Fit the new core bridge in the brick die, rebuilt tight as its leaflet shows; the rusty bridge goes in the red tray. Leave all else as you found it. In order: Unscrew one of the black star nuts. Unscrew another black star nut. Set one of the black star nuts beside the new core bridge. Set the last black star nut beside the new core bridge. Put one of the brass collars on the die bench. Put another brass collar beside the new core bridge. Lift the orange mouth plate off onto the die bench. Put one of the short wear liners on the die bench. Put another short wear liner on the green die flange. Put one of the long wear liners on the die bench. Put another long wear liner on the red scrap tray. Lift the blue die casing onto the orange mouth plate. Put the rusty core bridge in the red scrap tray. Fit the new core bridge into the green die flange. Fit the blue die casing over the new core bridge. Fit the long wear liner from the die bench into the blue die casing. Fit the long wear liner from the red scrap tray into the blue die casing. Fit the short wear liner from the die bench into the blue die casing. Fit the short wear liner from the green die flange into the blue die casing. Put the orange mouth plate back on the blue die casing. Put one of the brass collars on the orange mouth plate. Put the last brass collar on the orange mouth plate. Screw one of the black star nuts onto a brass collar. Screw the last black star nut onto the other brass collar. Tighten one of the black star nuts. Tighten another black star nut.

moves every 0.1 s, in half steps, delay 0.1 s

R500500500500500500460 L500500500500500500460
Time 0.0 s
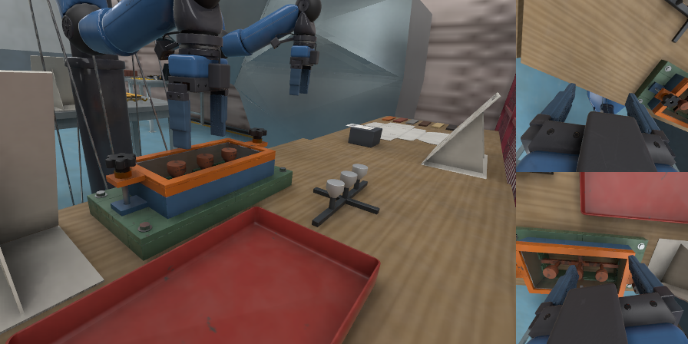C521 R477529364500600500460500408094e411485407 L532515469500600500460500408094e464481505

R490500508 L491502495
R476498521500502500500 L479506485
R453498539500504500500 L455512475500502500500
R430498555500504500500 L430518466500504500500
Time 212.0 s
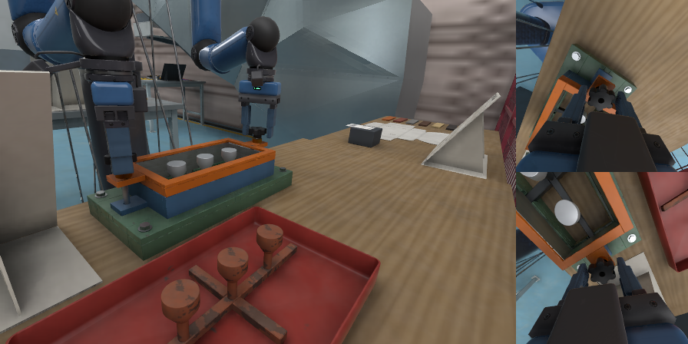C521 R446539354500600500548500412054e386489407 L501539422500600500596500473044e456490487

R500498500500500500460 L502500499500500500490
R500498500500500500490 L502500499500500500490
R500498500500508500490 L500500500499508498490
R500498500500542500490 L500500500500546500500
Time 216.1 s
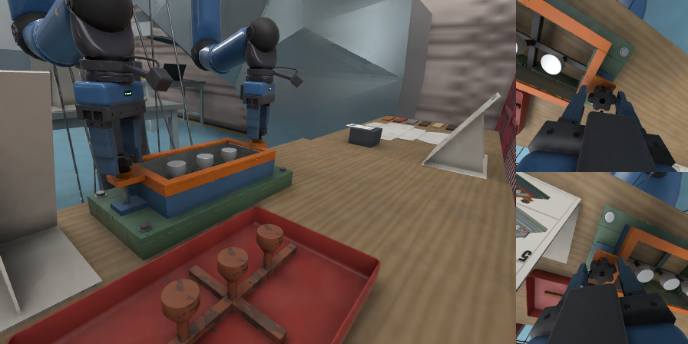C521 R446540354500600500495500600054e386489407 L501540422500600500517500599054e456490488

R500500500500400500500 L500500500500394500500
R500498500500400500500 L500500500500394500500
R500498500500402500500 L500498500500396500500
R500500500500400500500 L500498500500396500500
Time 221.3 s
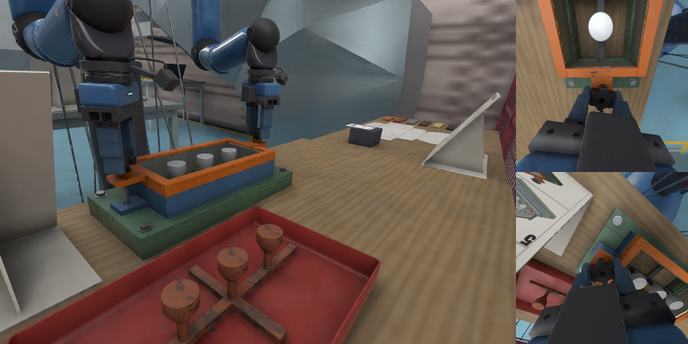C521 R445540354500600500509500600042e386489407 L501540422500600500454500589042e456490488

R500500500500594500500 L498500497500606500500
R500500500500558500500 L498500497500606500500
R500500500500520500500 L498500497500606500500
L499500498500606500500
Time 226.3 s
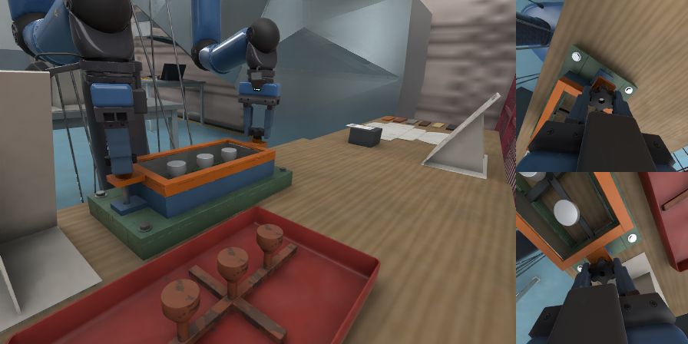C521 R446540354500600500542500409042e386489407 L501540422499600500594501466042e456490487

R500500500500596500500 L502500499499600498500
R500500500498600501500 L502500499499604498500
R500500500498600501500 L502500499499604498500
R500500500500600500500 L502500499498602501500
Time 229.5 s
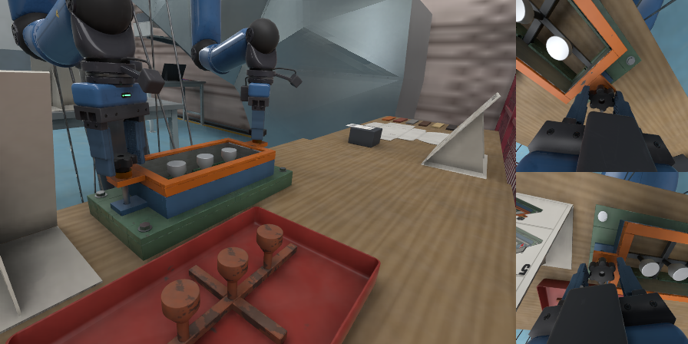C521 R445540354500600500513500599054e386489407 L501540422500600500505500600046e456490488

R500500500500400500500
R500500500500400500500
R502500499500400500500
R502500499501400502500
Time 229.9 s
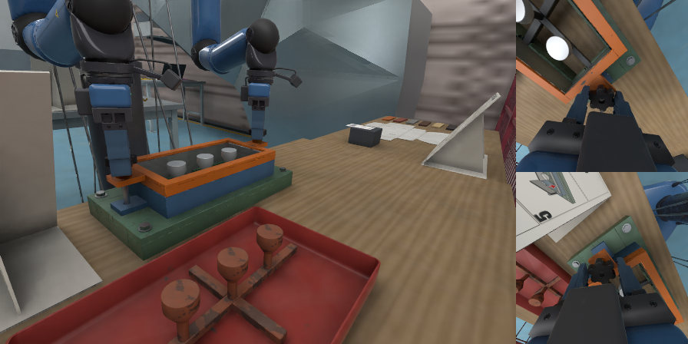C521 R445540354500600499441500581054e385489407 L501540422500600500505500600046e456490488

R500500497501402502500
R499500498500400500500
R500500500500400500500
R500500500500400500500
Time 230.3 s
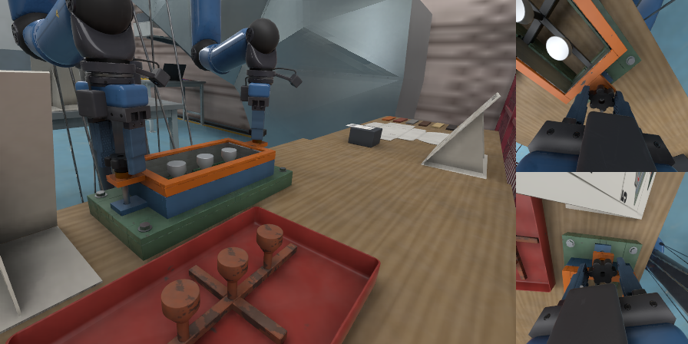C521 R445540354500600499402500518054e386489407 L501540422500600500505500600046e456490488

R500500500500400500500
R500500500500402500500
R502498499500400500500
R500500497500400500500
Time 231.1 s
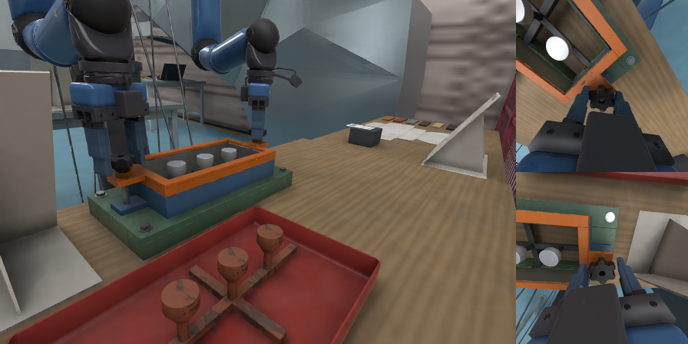C521 R446540354500600500477500403054e385489407 L501540422500600500505500600046e456490488

R500500500500400500500
R500500500500408500500
R500500500500442500500
hold
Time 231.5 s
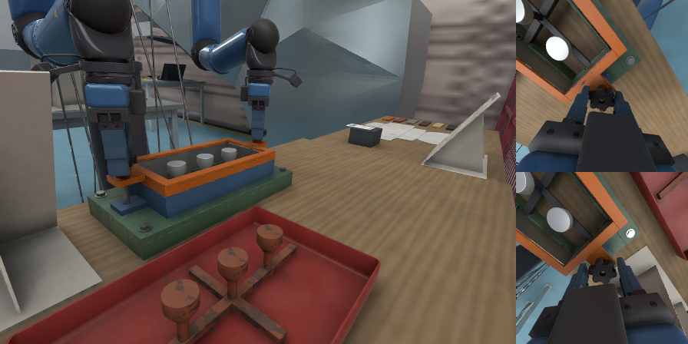C521 R446540354501600500545500411054e385489407 L501540422500600500505500600046e456490488

hold
R499500498500500500460
R499500498500500500460
R500500500500500500460
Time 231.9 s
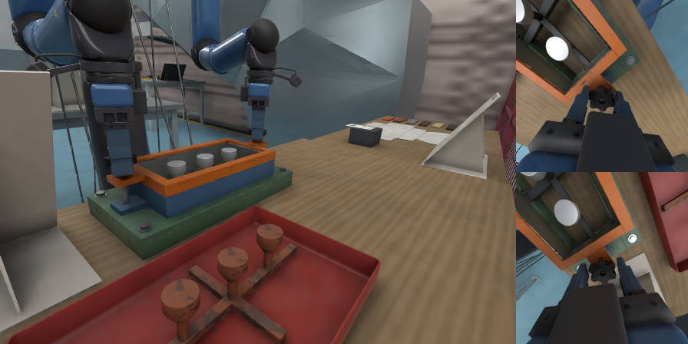C521 R445540354501600500549500413054e385489407 L501540422500600500505500600046e456490488

R502500499500500500460
R500500500500500500490
R500500500500500500490
R500500500500500500490
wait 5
R500500500500544500500
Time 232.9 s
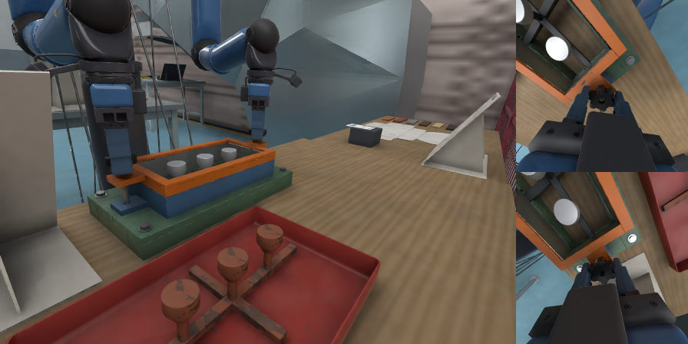C521 R445540354501600500548499413042e385489407 L501540422500600501505499600046e456490488

R500500500500590500500
R500500500500604500500
R500500500500604500500
R500500500500604500500
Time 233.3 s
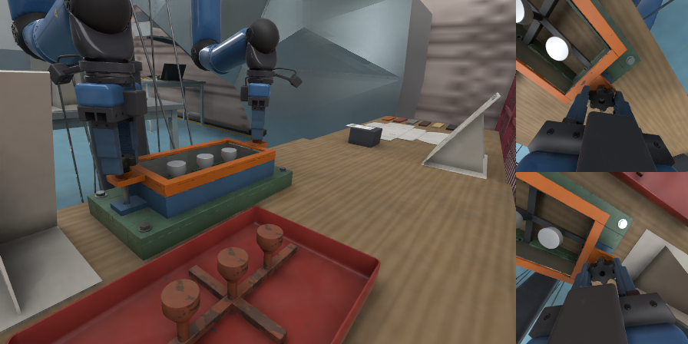C521 R445540354500600499478499403042e385489407 L501540422500600501505499600046e456490488

R502500499500604500500
R502500499500606500500
R502500499500606500500
R500500500500604500500
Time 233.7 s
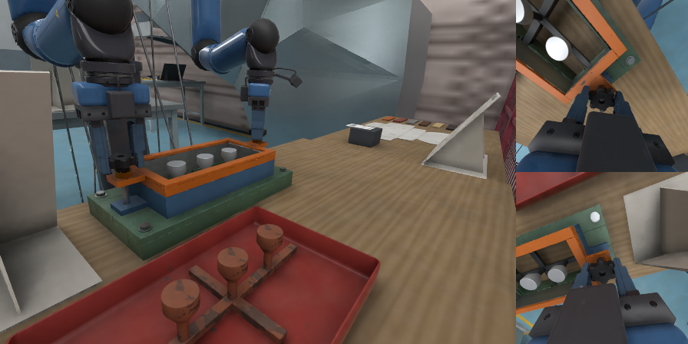C521 R446540354500600499414500448042e386489407 L501540422500600501506499600046e456490487

R500500500500604500500
R500500500500606500500
R500500500500606500500
R499500498500604500500
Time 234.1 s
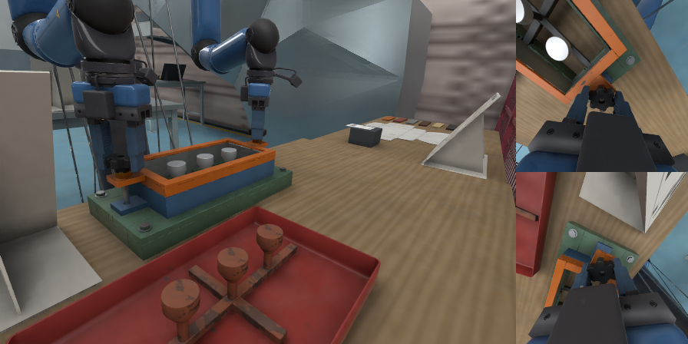C521 R446540354499600500403500525042e386489406 L501540422500600501506499600046e456490488

R499500498499604498500
R499500498499606498500
R499500498499606498500
R500500500499604498500
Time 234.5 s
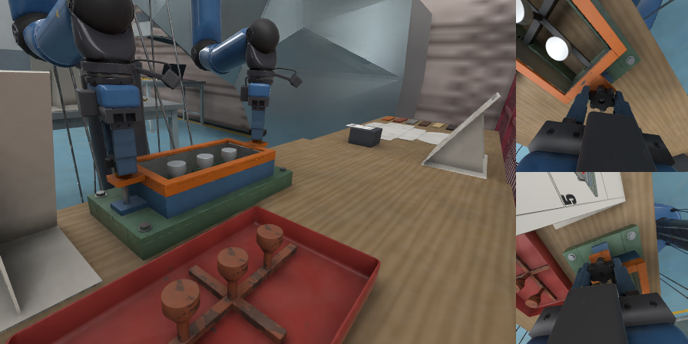C521 R446540354499600500451500587042e386489406 L501540422500600501506499600046e456490488

R500500500499602498500
R500500500499598498500
R500500500499590498500
R500500500499580498500
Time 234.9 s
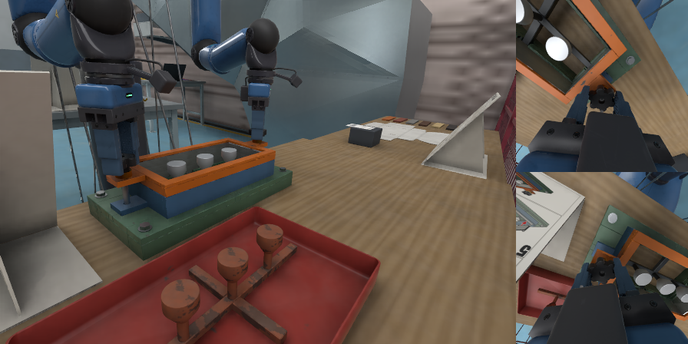C521 R446540354500600501521499598042e386489406 L501540422500600501506499600046e456490488

R500500500499570498514
R500500500500544500512
R498500501500518500500
hold
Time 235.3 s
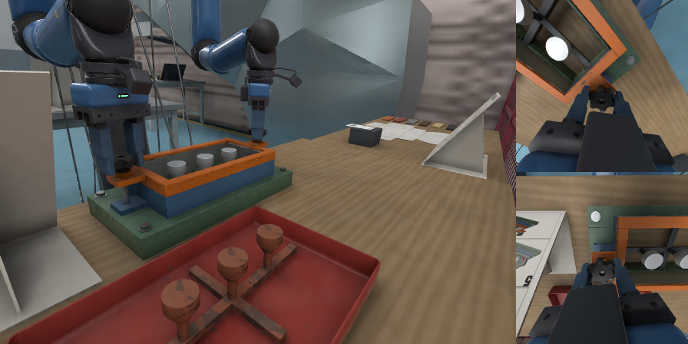C521 R446540354500600500549500587042e386489407 L501540422500600501506499600046e456490488

hold
hold
R500500497500496500500
R500500497500464500500
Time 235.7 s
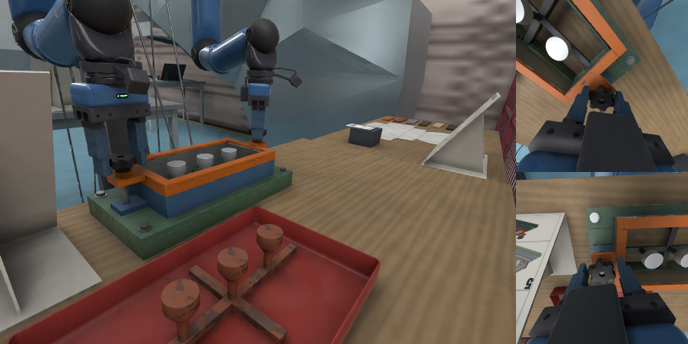C521 R445540354500600500550500587054e386489407 L501540422500600501506499600046e456490487

R502500499500428500500
R500500500500412500500
R500500500500408500500
R499500498500408500500
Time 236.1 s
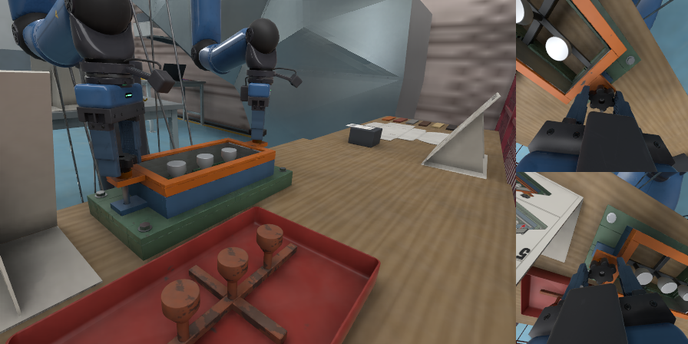C521 R446540354500600500490500600054e386489407 L501540422500600501506499600046e456490488

R500500497500416500500
R502500499500448500500
R500500500
hold
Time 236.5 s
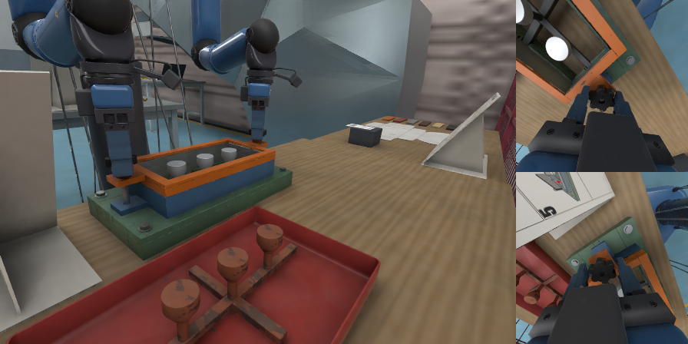C521 R446540354500600500452500588054e386489407 L501540422500600501506499600046e456490488

R500500500500500500460
R500500500500500500460
R500500497500500500460
R500500497
R500500500500500500460
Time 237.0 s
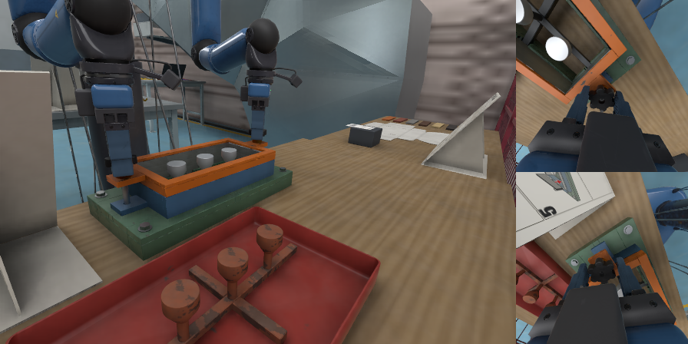C521 R446540354500600500452500588044e386489407 L501540422500600501506499600046e456490488

R500500500500500500490
R500500500500506500490
R500500500500540500490
R500500500500570500500
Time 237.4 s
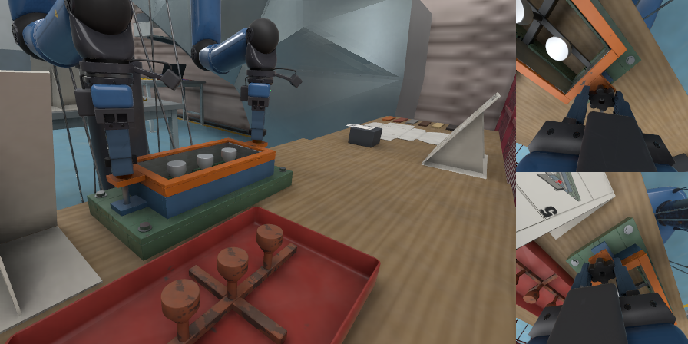C521 R446540354500600500455500589044e386489407 L501540422500600501506499600046e456490488

R499500498500556500490
R499500498500524500490
R500500500500510500490
R500500500500506500490
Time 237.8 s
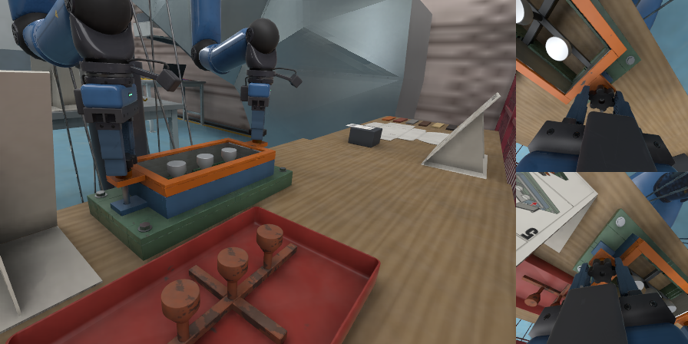C521 R446540354500600500482500598046e386489407 L501540422500600501506499600046e456490488

hold
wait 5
R500500500500504500514 L500500497497502500514
R500500500500504500508 L500500497497502500508
hold
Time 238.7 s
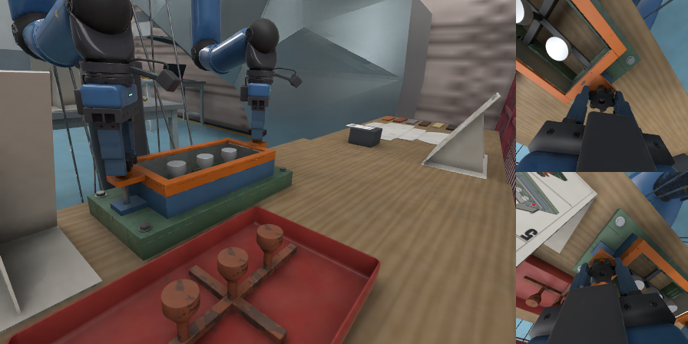C521 R446540354500600500483500599050e386489407 L501540422501600500506500600054e456490488

hold
R500492500 L498492501500500500500
R500480500 L498476501
R498464501 L500462500
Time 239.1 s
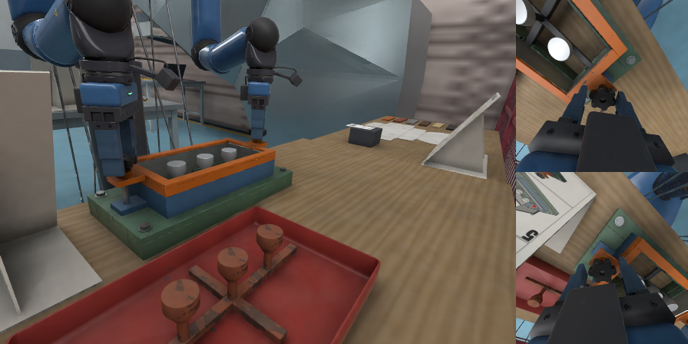C521 R446538354500600500484500599060e386489407 L501538422501600500506500600054e456490488

R496452501 L501450502
R483450507500500500534 L501450502500500500534
R463456516 L500460500
R447466525 L499474498
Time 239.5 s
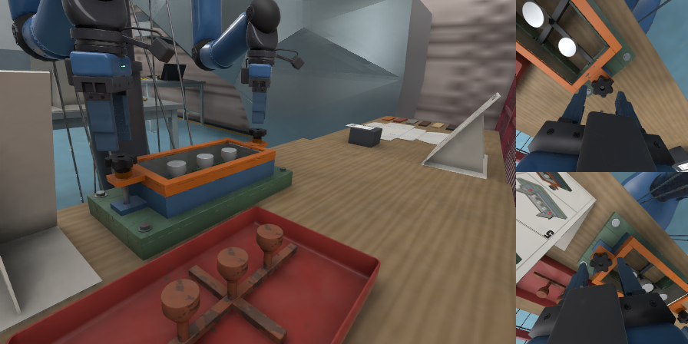C521 R441528356500600500485500599054e384488409 L501528422501600500506500600054e457490486

R437472529 L498488501
R444478525
R461486518
R480492509
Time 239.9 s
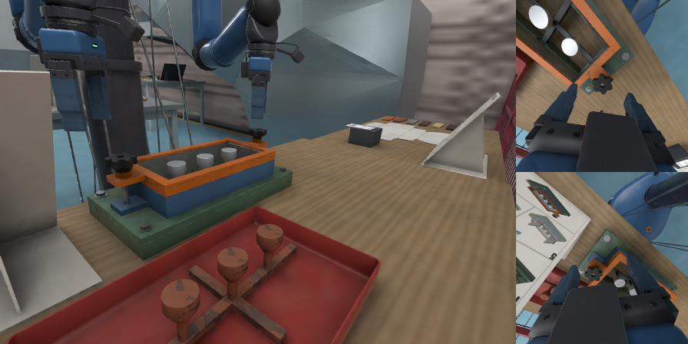C521 R430523361501600500485500599088e378486418 L501526422501600500506500600088e458490486

hold
R500500500
hold
hold
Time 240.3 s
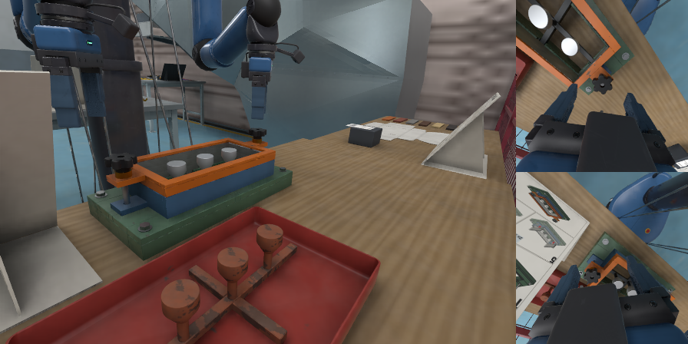C521 R429523361500600500485500599088e377485419 L501526422501600500506500600088e458490486

hold
hold
hold
hold
hold
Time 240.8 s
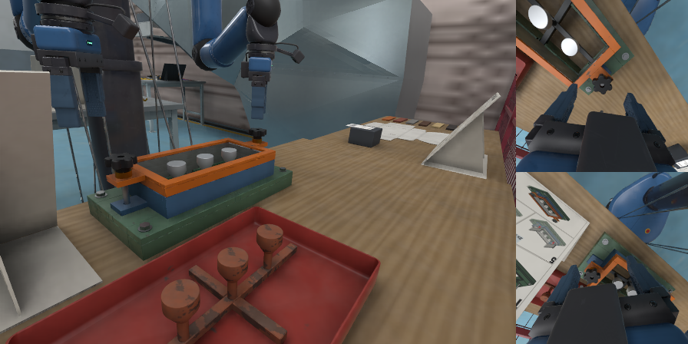C521 R429523362500600500485500599088e377485419 L501526422501600500506500600088e458490486

hold
hold
hold
hold
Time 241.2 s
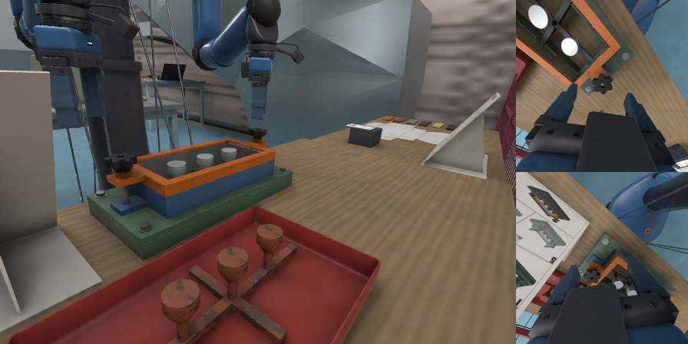C521 R429523361500600500485500599088e377485419 L501526422501600500506500600088e458490486

hold
hold
hold
hold
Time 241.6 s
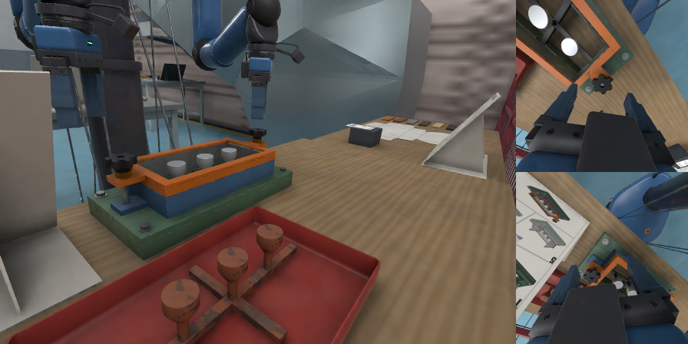C521 R429523361500600500485500599088e377485419 L501526422501600500506500600088e458490486

done
